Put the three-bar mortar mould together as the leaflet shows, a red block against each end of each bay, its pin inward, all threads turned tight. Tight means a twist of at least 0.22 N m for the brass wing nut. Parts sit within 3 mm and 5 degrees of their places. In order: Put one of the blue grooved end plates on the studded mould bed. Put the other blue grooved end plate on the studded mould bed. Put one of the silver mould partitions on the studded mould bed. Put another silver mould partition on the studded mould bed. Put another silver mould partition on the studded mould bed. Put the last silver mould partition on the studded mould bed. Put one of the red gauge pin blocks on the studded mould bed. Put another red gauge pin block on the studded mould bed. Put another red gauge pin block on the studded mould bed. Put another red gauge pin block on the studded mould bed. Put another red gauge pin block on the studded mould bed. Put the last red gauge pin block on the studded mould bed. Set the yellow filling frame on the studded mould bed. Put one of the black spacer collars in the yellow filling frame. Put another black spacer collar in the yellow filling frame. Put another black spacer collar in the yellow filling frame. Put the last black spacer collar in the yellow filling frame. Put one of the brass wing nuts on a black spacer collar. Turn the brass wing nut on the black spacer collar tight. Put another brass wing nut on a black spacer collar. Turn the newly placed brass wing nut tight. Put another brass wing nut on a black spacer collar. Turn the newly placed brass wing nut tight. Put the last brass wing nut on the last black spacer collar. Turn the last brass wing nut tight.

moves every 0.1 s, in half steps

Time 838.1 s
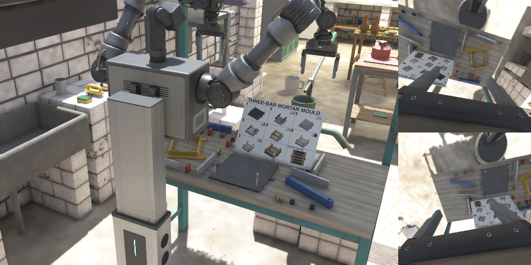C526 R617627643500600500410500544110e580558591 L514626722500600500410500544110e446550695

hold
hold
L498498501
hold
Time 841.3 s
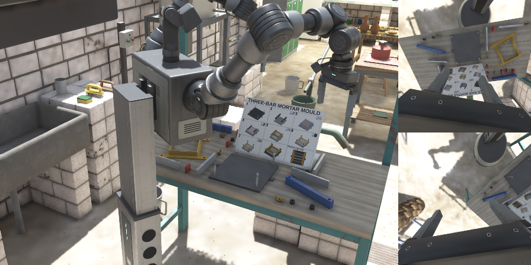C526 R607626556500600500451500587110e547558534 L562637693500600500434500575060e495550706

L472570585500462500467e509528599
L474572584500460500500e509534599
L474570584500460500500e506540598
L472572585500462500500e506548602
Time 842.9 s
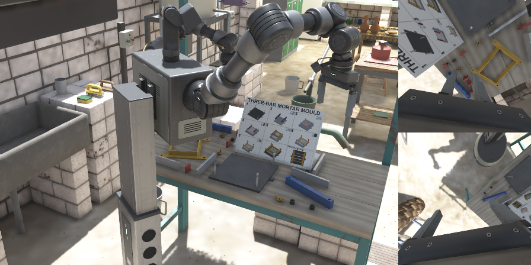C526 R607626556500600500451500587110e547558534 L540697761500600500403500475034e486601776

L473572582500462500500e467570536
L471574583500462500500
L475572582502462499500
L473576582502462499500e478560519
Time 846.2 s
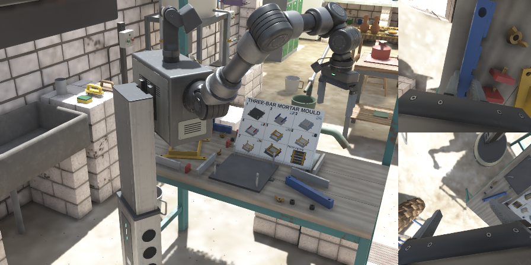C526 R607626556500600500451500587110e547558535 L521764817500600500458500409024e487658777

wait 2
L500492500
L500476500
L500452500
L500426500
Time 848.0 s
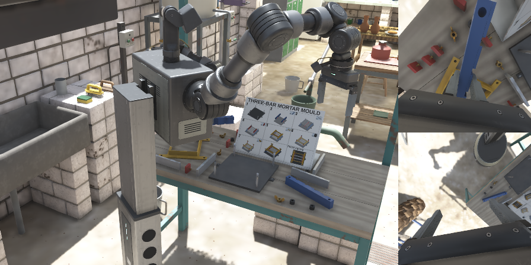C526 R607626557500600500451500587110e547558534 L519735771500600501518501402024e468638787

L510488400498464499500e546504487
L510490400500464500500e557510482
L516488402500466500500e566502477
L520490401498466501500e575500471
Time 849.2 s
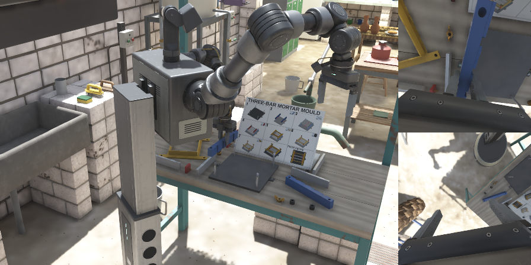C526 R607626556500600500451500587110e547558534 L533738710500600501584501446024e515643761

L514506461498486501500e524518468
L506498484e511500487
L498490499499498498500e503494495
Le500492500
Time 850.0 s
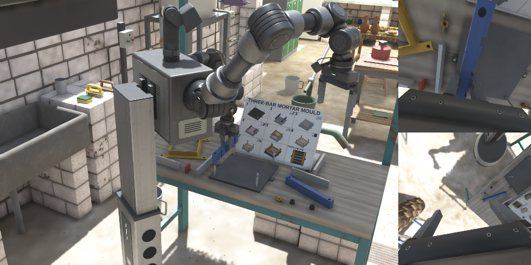C526 R607626556500600500451500587110e547558534 L535740705500600500588500452024e518646757

L500500500
L498502501
L500502500
L500502500
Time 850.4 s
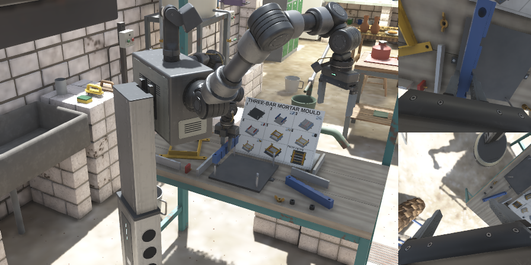C526 R607626557500600500451500587110e547558534 L535743705500600500588500452024e517647757

L499502498e501502498
L498498499e501500498
Le501496498
hold
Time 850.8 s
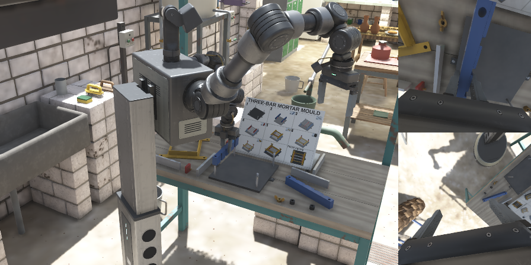C526 R607626556500600500451500587110e547558534 L535744705500600500588500452024e517649756

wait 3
L498488499
hold
hold
L499490498
hold
hold
L498510499e501508496
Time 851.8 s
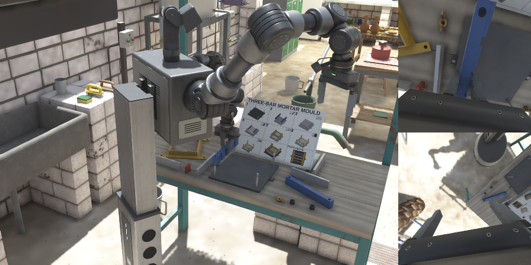C526 R607626556500600500451500587110e547558534 L535744705500600500588500452024e517649756

L498530499e500522492
L498542499e496534493
L499540498e497532490
L498540499e495532491
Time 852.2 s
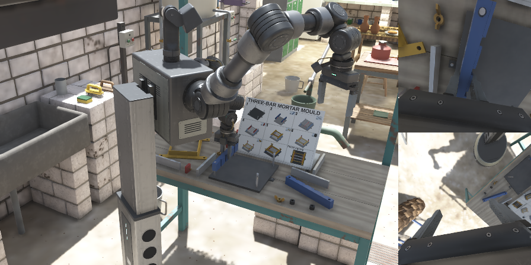C526 R607626557500600500451500587110e547558534 L535754705500600500588500452024e517656755

L498534499e496524493
L498522499e496518495
L498506499e499506498
Le502500499
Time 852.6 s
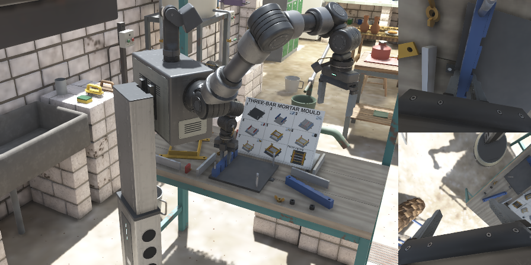C526 R607626557500600500451500587110e547558534 L535761705500600500588500452024e516661754

hold
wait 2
R498500499502498499500
R497504497506496498500
R497508497510492499500
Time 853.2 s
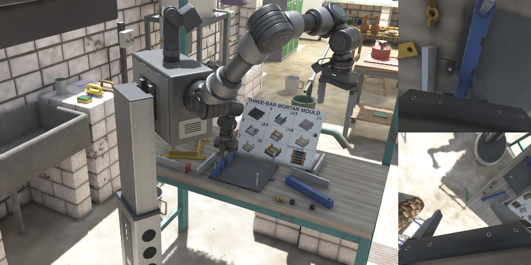C526 R607627557500600502450499587110e547559533 L535761705500600500588500452024e516661754

R497512497514490498500
R498514499518486497500
R499518502524482495500
R498520507528480494500e491540446
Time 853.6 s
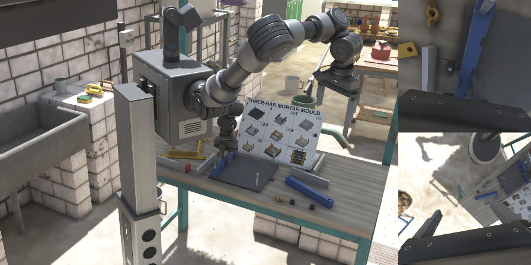C526 R607630557501599514442489580110e546565525 L535761705500600500588500452024e516661754

R499522511529476494500
R499522517533472491500
R501522527538468487500
R500522537541464484500e501582437
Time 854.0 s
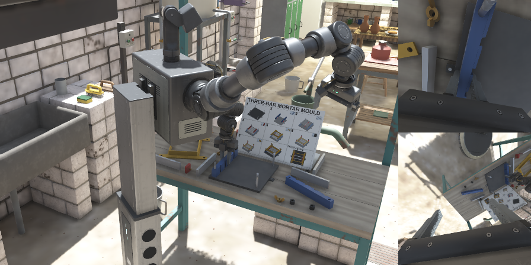C526 R608635561502592538426476563110e545577512 L535761705500600500588500452024e516661754

R501518548543462482500e505588443
R498512559545460477500e513600449
R497508571549456474500e521610455
R495504578550454472500
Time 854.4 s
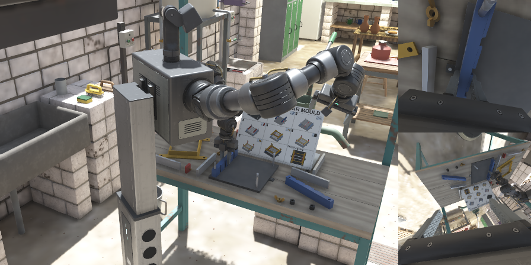C526 R608638571500578563410473534110e548597501 L535761705500600500588500452024e515661754

R494504585548454470500
R496514588546458473500
R501534593542464478500e564622515
R506568598531472485500e571622530
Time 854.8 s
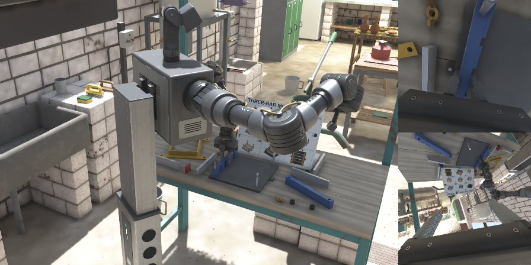C526 R608642592488551585401489492110e559622500 L535761705500600500588500452024e516661754

R514604594517482495500e572608544
R512626588504488505500e567586554
R506632581494492510500e564566557
R499632577486492508500e559554563
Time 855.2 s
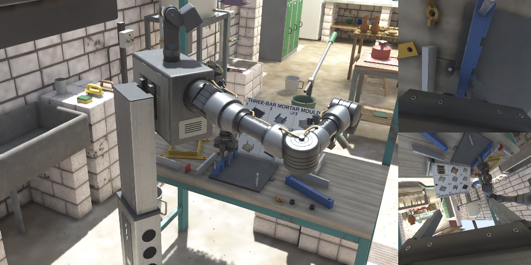C526 R610666611478545586402489481110e573641511 L535761705500600500588500452024e515661754

R492628577481492505500e561542568
R487618574480490502500e557532571
R482614571477488498500e554522574
R478608562474486495500e552512577
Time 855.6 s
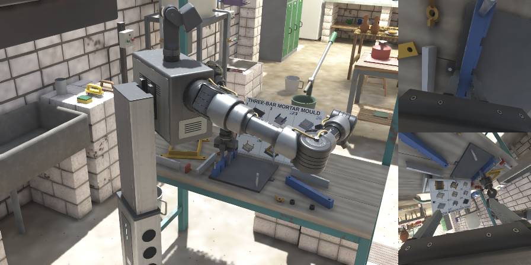C526 R608692628470556577405484475110e586649526 L535761705500600500588500452024e515661754

R477602552473484491500e551504579
R478596541470482488500e548496582
R481590530469480484500e543488581
R489580520468480482500e540484582
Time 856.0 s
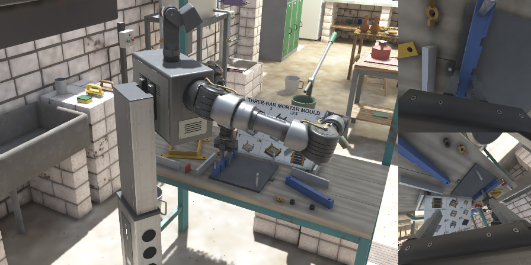C526 R604713638466573559407485465110e596649543 L535761705500600500588500452024e516661754

R496572507467480480500e535478580
R503564497468480476500e529472573
R513554488470482475500e525466568
R522544481470482475500e520464565
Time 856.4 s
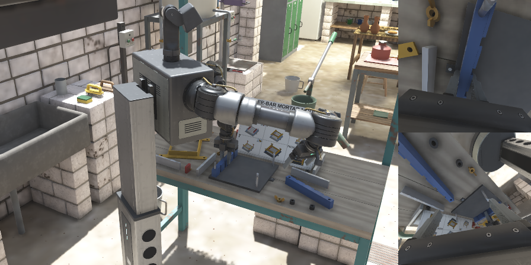C526 R605727638472589536411490455110e602643559 L535761705500600500588500452024e516661754

R529534477472484475500e517466560
R532526474475484476500e513468554
R534518472475486478500e510468551
R534510474478488479500e506472544
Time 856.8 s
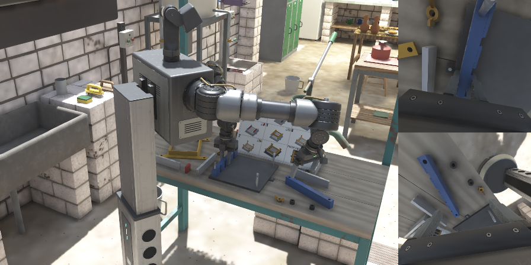C526 R612733633485598516416496446110e605636570 L535761705500600500588500452024e516661754

R535504476482490480500e506472536
R531500479484490481500e504476530
R526500480486492485500e503480526
R520498484491494490500e502482520 Le501498502
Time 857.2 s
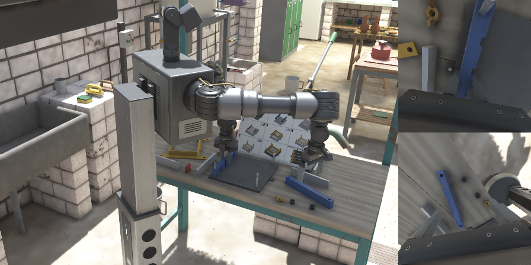C526 R619734629497600503419499441110e605631577 L535761705500600500588500452024e516661754

R513496488494496493500 Le501496498
R506496492
hold
R499498498
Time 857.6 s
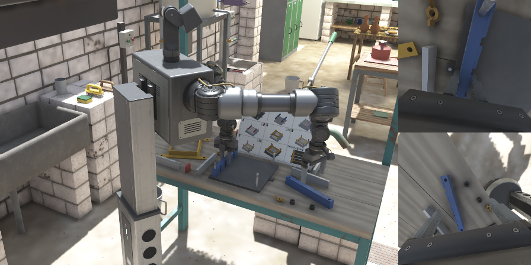C526 R621734627499600500421500439110e605630578 L535761705500600500588500452024e515661754

hold
R498498501499500498500
R498498499499500498460 L499502498500500500510
R498498499500500500460 L499502498500500500508
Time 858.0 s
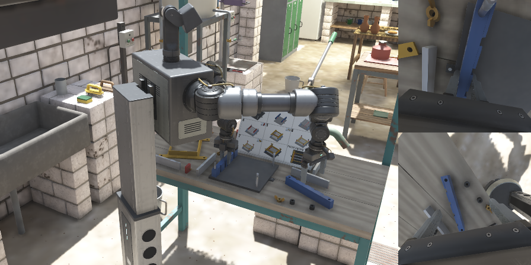C526 R621733627500600500421500439107e605630579 L535761705500600500588500452026e515661754

R499500498500500500460
R500502500500500500460
R501500502500500500460
R501498502500500500463
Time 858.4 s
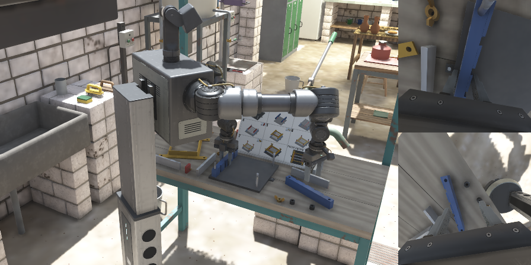C526 R621734627500600500421500439059e605630579 L535761705500600500588500452032e515661754

hold
L498498501
hold
hold
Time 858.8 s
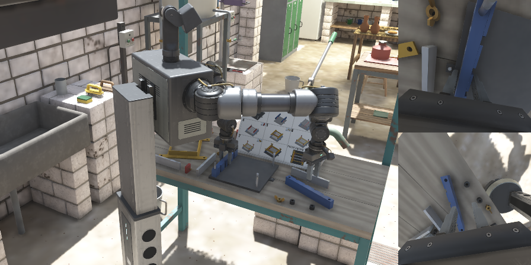C526 R621733627500600500421500439034e605630579 L535761705500600500588500452032e515661754

R500500500
R499504504 L498484501e505482503
R501510512 L498462501
R503516518 L497436503
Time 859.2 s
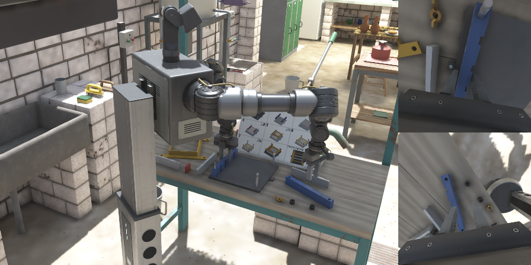C526 R621735629500600500421500439034e605630580 L535756705500600500588500452032e516658754

R504520522 L494420510
R505522526 L485418529
R504524530 L470424550
R505530534 L460430565
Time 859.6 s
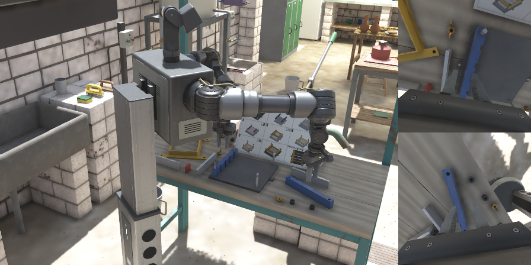C526 R622739633500600500421500439034e605634586 L532741711501600500588500452032e513646762

R506532538 L455434569e440436562
R506532536 L455438571
R504530530 L457438570
R505528524 L459442568
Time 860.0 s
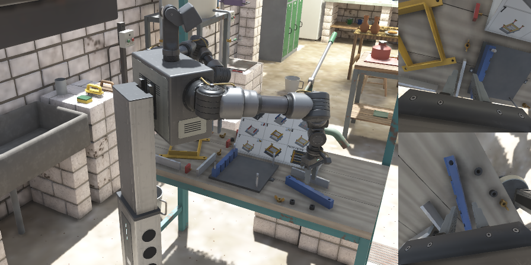C526 R624747641500600500421500439034e604640595 L521726727501600500588499452032e499633775

R506522521 L459446563
R502522516 L465456553
R501520512 L472464543e444462524
R502512506 L485478527e470468510
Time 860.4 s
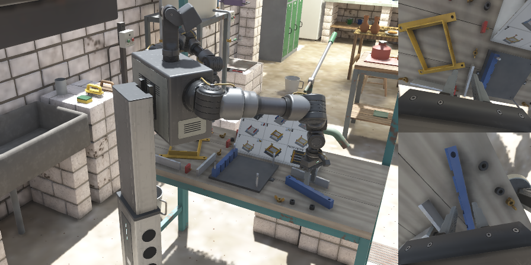C526 R624751644500600500421500439034e603644600 L515717738501600500588500452032e484625782

hold
hold
R500502500
hold
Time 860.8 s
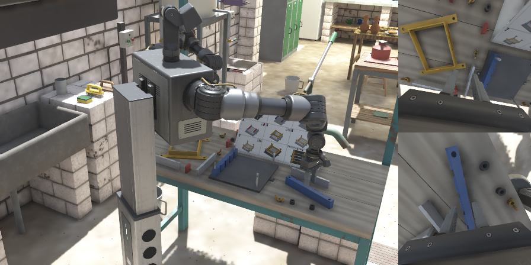C526 R625752644500600500421500439034e603645600 L515717738500600500588500452032e482623783

hold
L498500501
R498498501 L501500502
L501500502
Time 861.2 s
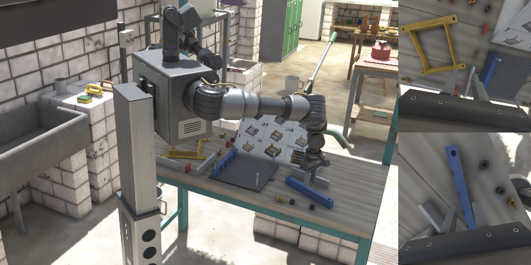C526 R624751645500600500421500439034e602645600 L515717739500600500588500452032e482623783

hold
hold
R499514498
R499532498 L500500500
R499544498500502500500
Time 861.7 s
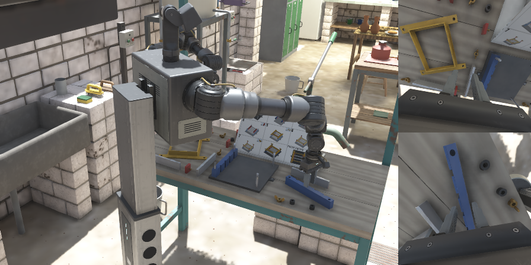C526 R624754644500600500421500439034e602647601 L514717739500600500588500452032e482623783

R502544499
R501540498
R500534500
R500520500
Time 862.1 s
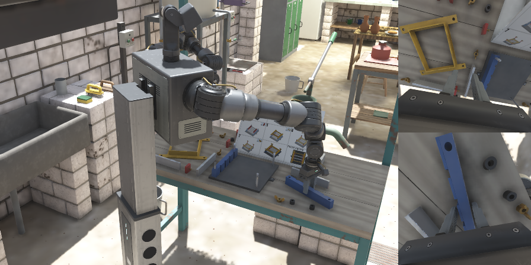C526 R625763644500600500420500440034e600654603 L515717739500600500588500452032e482623783

hold
hold
R499500498
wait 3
R500500500
hold
hold
R500500500500500500466
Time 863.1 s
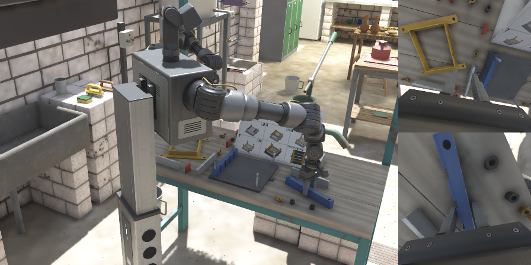C526 R625764644500600500420500440034e600654603 L515717739500600500588500452032e482623783

hold
hold
hold
R500498500
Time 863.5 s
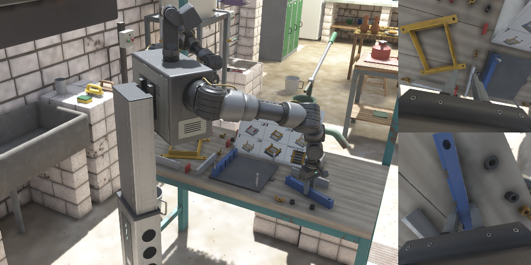C526 R624764644500600500420500440024e600655604 L515717739500600500588500452032e482623783

R500484500
R500464500
R501436502499498498500e515448486
R493416506501494498500e519434484
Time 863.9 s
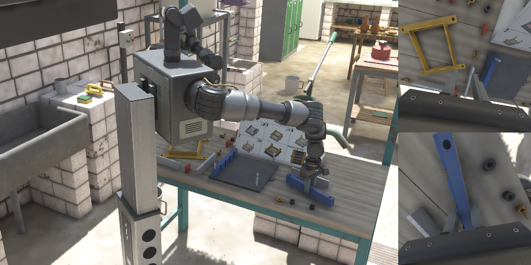C526 R625761644500600499420500440024e601650602 L515717739500600500588500452032e482623783

R481406514500480500500
R472414520500468500500
R470438527500462500500
R468460526500462500500
